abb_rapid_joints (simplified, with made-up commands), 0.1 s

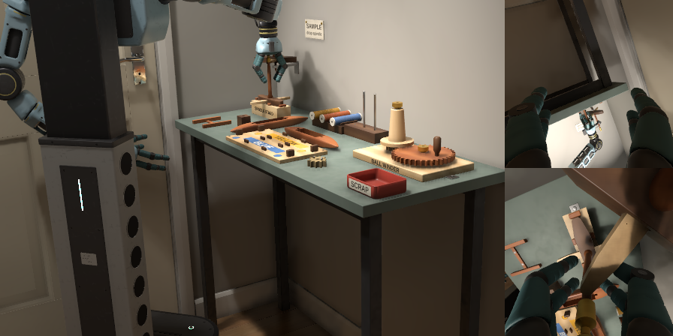R joints 70 26 -72 48 -109 84 -99, 610 -250 932, 0 1 -100, 49 -87 0, 28, tips 19 -22 131, 19 22 131, -19 22 131, -19 -22 131. L joints -15 24 -56 75 52 42 -148, 316 51 744, 87 -44 -21, 49 79 36, 112, tips 19 66 131, 19 -66 131, -19 -66 131, -19 66 131. Torso joints 783. Base. Camera -1563 -984 1307, 90 34 -29, 34 -94 -5
T_ROB_R: MoveAbsJ [70.0,25.7,-71.8,48.1,-109.2,84.4,-99.0], v10, fine, tool0;
T_ROB_R: g_MoveTo 27.9;
T_ROB_R: Set_thumb [18.6,-22.0,131.2];
T_ROB_R: Set_index [18.6,22.1,131.2];
T_ROB_R: Set_middle [-18.6,22.2,131.1];
T_ROB_R: Set_ring [-18.6,-22.2,131.2];
T_ROB_L: MoveAbsJ [-15.3,23.7,-55.9,75.4,51.9,41.7,-148.2], v10, fine, tool0;
T_ROB_L: g_MoveTo 111.7;
T_ROB_L: Set_thumb [18.6,66.1,131.0];
T_ROB_L: Set_index [18.6,-66.1,131.0];
T_ROB_L: Set_middle [-18.6,-66.1,131.0];
T_ROB_L: Set_ring [-18.6,66.1,131.0];
Set_torso [782.6];
Set_base [0.0,0.0,0.0];

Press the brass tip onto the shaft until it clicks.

T_ROB_R: MoveAbsJ [70.0,25.8,-71.8,48.1,-109.2,84.4,-99.0], v10, fine, tool0;
T_ROB_R: Set_thumb [18.6,-22.4,131.1];
T_ROB_R: Set_index [18.6,22.4,131.2];
T_ROB_R: Set_middle [-18.6,22.3,131.1];
T_ROB_R: Set_ring [-18.6,-22.3,131.1];
Set_base [0.0,0.1,0.0];
